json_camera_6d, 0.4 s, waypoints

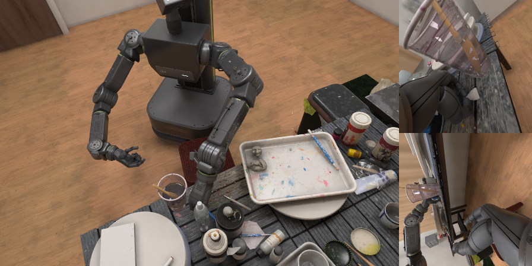R -240 85 1076, 84 -41 -36, 49 86 16, 28, tips 13 12 105, 12 67 105, 5 37 62, -9 34 55, -18 33 50. L 2 242 908, 16 67 73, 55 -67 50, 0, tips 14 -31 90, 16 -45 91, 6 -36 55, -8 -33 50, -18 -34 45. Camera 859, -8 -62 -78
{"right": {"position": [-0.240, 0.085, 1.076], "rotation": [-0.247, 0.308, -0.919, 0.487, 0.859, 0.157], "gripper": 0.028, "thumb": [0.013, 0.012, 0.105], "index": [0.012, 0.067, 0.105], "middle": [0.005, 0.037, 0.062], "ring": [-0.009, 0.034, 0.055], "little": [-0.018, 0.033, 0.050]}, "left": {"position": [0.002, 0.242, 0.908], "rotation": [-0.822, -0.321, 0.471, 0.548, -0.671, 0.499], "gripper": 0.000, "thumb": [0.014, -0.031, 0.090], "index": [0.016, -0.045, 0.091], "middle": [0.006, -0.036, 0.055], "ring": [-0.008, -0.033, 0.050], "little": [-0.018, -0.034, 0.045]}}

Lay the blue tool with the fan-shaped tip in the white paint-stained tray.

{"right": {"position": [-0.240, 0.085, 1.076], "rotation": [-0.247, 0.308, -0.919, 0.488, 0.859, 0.157], "gripper": 0.028, "thumb": [0.013, 0.012, 0.105], "index": [0.012, 0.068, 0.105], "middle": [0.005, 0.037, 0.062], "ring": [-0.009, 0.034, 0.054], "little": [-0.018, 0.032, 0.050]}, "left": {"position": [0.009, 0.179, 0.879], "rotation": [-0.822, -0.320, 0.471, 0.548, -0.671, 0.499], "gripper": 0.000, "thumb": [0.015, -0.034, 0.088], "index": [0.016, -0.042, 0.090], "middle": [0.006, -0.037, 0.054], "ring": [-0.008, -0.034, 0.049], "little": [-0.018, -0.034, 0.044]}}
